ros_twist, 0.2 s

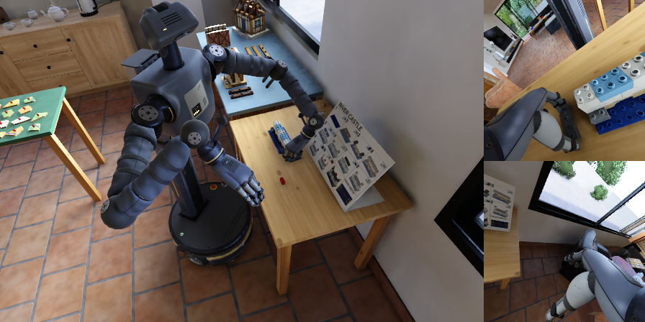R 470 -318 420, 0 0 -100, 100 0 0, 96, tips 15 -12 123, 21 106 124, 4 106 125, -13 107 122, -28 104 102. L 452 232 19, 0 1 -100, 66 75 1, 59, tips 15 -1 125, 24 -75 125, 6 -76 124, -10 -40 63, -21 -39 57. Base. Camera 738 -739 1075, -35 58 -73, 90 44 -8

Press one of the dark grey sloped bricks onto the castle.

right_twist: {linear: {x: 0.000, y: 0.000, z: 0.000}, angular: {x: 0.00, y: 0.00, z: 0.00}}
right_gripper: {position: 0.096}
right_thumb: {thumb_x: 0.000, thumb_y: 0.000, thumb_z: 0.000}
right_index: {index_x: 0.000, index_y: 0.000, index_z: 0.000}
right_middle: {middle_x: 0.000, middle_y: 0.000, middle_z: 0.000}
right_ring: {ring_x: 0.000, ring_y: 0.000, ring_z: 0.000}
right_little: {little_x: 0.000, little_y: 0.000, little_z: 0.000}
left_twist: {linear: {x: 0.000, y: 0.009, z: 0.059}, angular: {x: 0.00, y: 0.00, z: 0.00}}
left_gripper: {position: 0.045}
left_thumb: {thumb_x: 0.005, thumb_y: -0.005, thumb_z: -0.004}
left_index: {index_x: 0.000, index_y: 0.008, index_z: -0.005}
left_middle: {middle_x: 0.000, middle_y: 0.000, middle_z: 0.000}
left_ring: {ring_x: 0.000, ring_y: 0.000, ring_z: -0.006}
left_little: {little_x: 0.000, little_y: 0.000, little_z: -0.006}
cmd_vel: {linear: {x: 0.000, y: 0.000}, angular: {z: 0.00}}
